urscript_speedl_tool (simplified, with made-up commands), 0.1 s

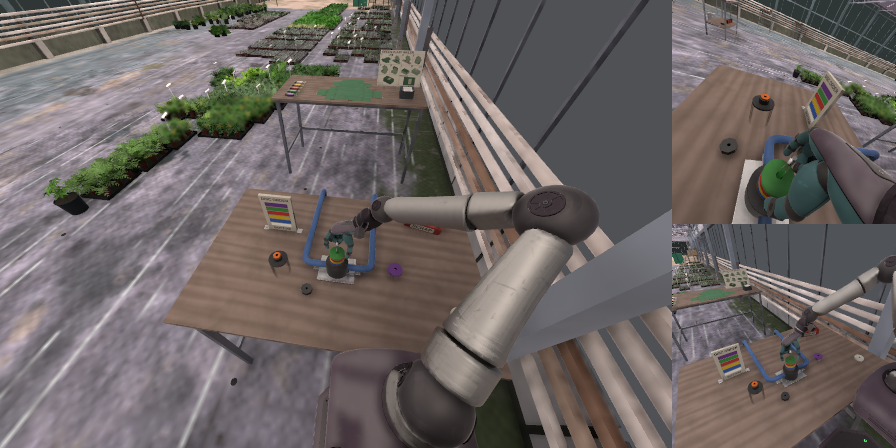R 4 645 447, -14 96 -24, -87 0 49, 43, tips 15 7 125, 15 86 125, 7 44 74, -10 40 66, -21 39 60. Base. Camera 777, 0 75 66, 100 0 0

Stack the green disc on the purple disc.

speedl(in_tool([0.000, 0.000, 0.006, 0.00, 0.00, 0.00]), a=5)
rq_move(141)
set_thumb([0.000, 0.000, 0.000])
set_index([0.000, 0.000, 0.000])
set_middle([0.000, 0.000, 0.000])
set_ring([0.000, 0.000, 0.000])
set_little([0.000, 0.000, 0.000])
set_base([0.000, 0.000, 0.00])
